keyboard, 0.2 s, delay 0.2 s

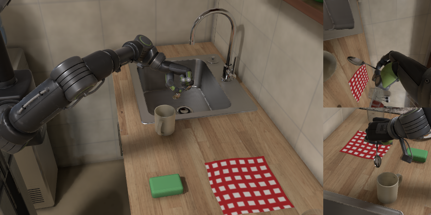R 84 591 876, 30 78 -56, 94 -12 33, 0, tips 19 39 96, 23 57 95, 6 50 66, -12 47 59, -26 45 54. Camera 800, 0 60 80, 100 -1 0

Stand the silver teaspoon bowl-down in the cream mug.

> a15 r2 w9 k7 q1 l4
